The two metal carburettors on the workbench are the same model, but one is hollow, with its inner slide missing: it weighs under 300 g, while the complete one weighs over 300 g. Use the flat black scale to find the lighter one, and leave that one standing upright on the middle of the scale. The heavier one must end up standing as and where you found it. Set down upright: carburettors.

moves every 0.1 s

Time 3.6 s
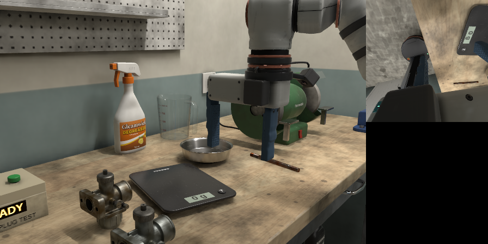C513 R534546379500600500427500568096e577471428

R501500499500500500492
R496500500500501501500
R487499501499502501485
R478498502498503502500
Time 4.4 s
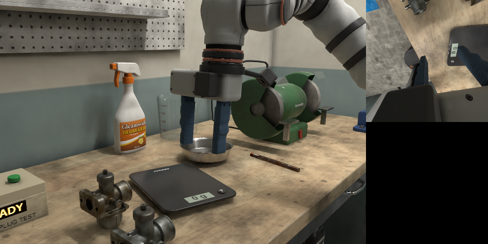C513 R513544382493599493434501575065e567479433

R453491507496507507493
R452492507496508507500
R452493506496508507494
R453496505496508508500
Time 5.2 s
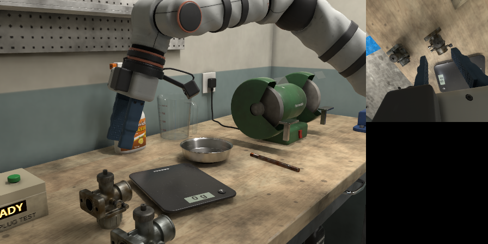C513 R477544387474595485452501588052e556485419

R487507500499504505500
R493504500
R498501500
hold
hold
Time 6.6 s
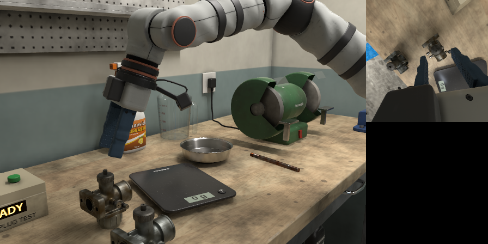C513 R472548388470594485455500589052e554487418

R495522500
R495524499
R496521499
R497516500
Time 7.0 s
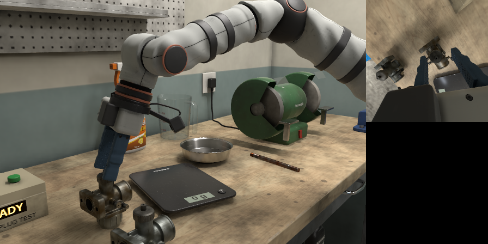C513 R470558387470594485455500589052e550490416

R498511501
R499506502
R500502501
hold
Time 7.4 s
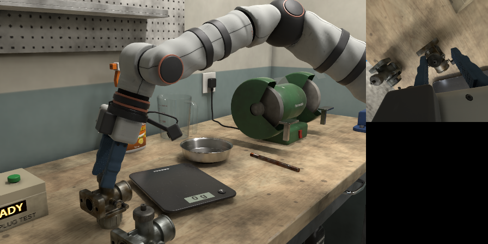C513 R469561388470594485455500589052e549492415

hold
R502499500499500500460
R502499500499500500460
R502499500500500500460
R502499500501500500460
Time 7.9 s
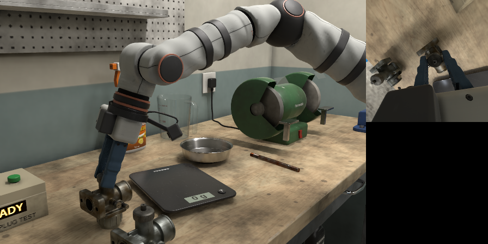C513 R469561388470594484455500589029e549492415

R501500500500500501490
R502500500500500501490
R502499500500500500490
hold
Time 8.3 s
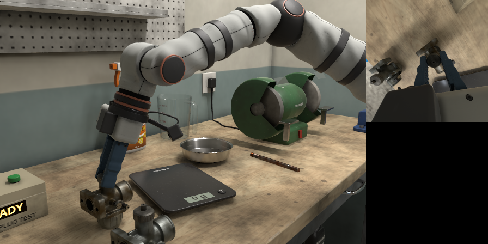C513 R469561388469594484455500589028e549492416

hold
hold
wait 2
R502493500500501500500
R502487500500502500500
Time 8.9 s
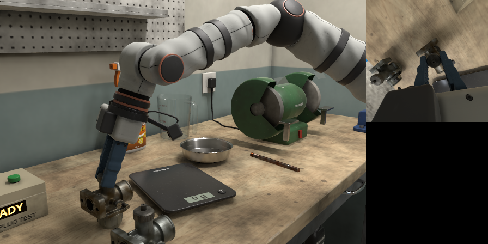C513 R469560388470594485455500590028e550492416

R501486500500505500500
R501489500500509500500
R501491501500512501500
R502490502500513501500
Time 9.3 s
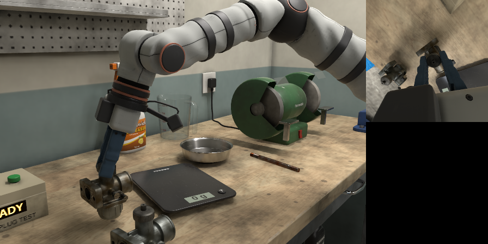C513 R468556388468594488465500594028e551490415

R503490503500515500500
R503491504500517500500
R504492505501517500500
R505493506500517500500
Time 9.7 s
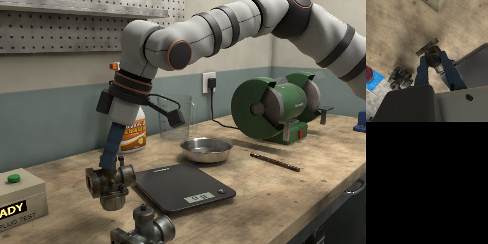C513 R469552390466594497492500600028e552488414

R506494508500517500500
R507494510500517500500
R508495511500517500500
R509496512500517500500
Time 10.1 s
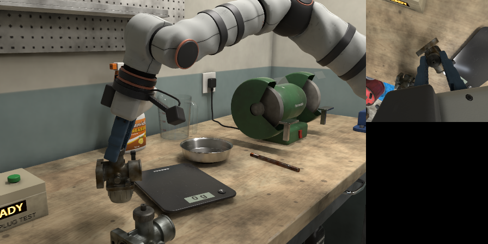C513 R471551393466594505516500599028e553487416

R510496513500517500500
R510496514500517500500
R511497515500517500500
R512498516500517500500
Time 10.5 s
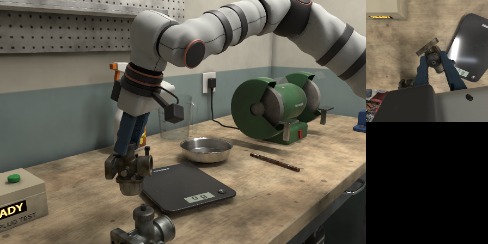C513 R474550399468594514542501591028e554487421

R513498517500518499500
R513498517501518499500
R513498517501517500500
R513498518500517500500
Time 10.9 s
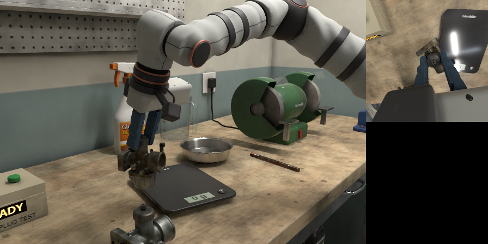C513 R479549408474594523567500574028e554489427

R514499519500517500500
R514499518500517499500
R513499517500517499500
R513499517501517500500
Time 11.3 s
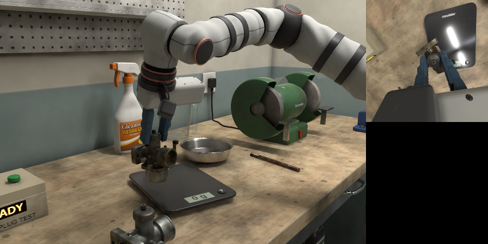C513 R484549416482594529585500553028e555493434

R513500517501517500500
R513500516500518500500
R512500515500518499500
R511501514500517499500
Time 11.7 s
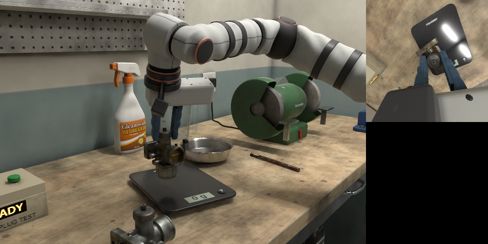C513 R489550424490594533596500528028e555499439

R511501513500517500500
R510501512500517500500
R509502511501517500500
R509502509501518500500
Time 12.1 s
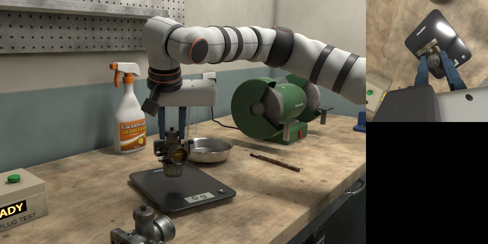C513 R493551429499594534600500502028e555504442

R508502508500518500500
R506503507500517499500
R505503505500515499500
R505502503500513500500
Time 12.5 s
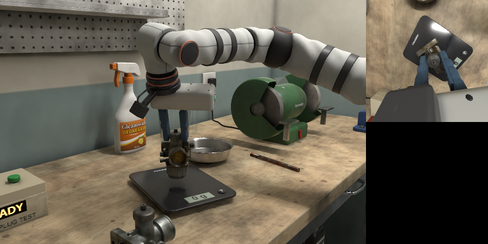C513 R495553432508594534598500478028e554503441

R504502503500511501500
R503503502500509500500
R503505501500506500500
R503506500500503500500
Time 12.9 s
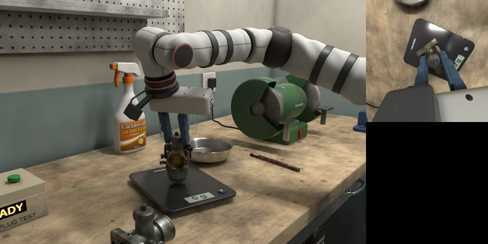C513 R496555434513594532592500462028e553504441

R502505500
R502503500500501500500
hold
hold
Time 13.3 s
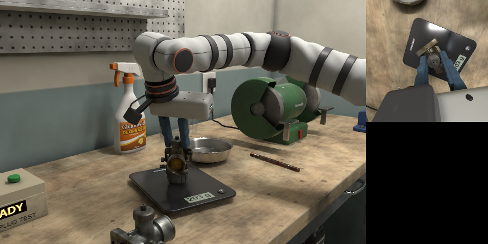C513 R496557434513594532592500460028e553505441

hold
R502500500500500500523
hold
hold
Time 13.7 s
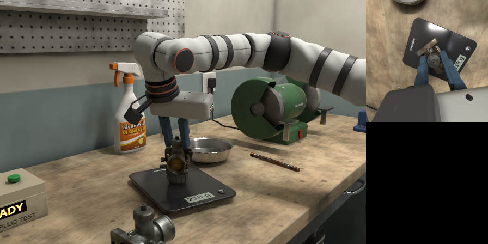C513 R496557434513594532592501460029e553506441

hold
R501500499
hold
R501499500
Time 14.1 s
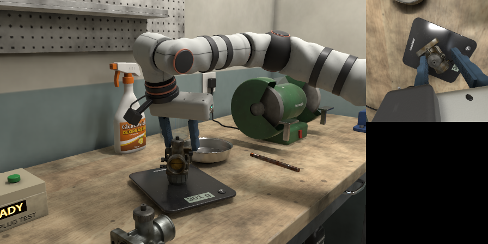C513 R496557434513594532592500460051e553505441

R499499501
R498500501
hold
hold
